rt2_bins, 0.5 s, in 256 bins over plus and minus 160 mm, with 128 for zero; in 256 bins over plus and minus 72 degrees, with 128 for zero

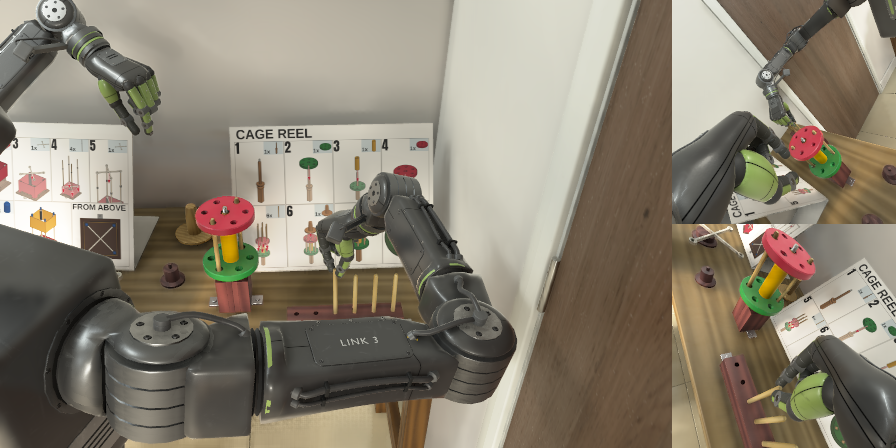R 501 -213 149, -1 0 -100, 41 91 0, 0, tips 15 38 124, 16 57 126, 6 44 69, -10 40 61, -21 40 56. L 499 154 349, -4 -29 -96, 14 95 -29, 8, tips 15 -31 124, 16 -65 126, 6 -43 74, -10 -40 66, -22 -39 59. Base. Camera -232 -503 836, 74 30 -60, 38 -93 1

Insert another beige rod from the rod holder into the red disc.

0 129 155 197 128 127 130 255 128 128 128 128 128 128 128 128 126 127 129 126 128 129 126 128 128 128 128 128 128 233 128 128 128 128 128 128 128 128 128 128 128 128 128 128 128 128 128 128
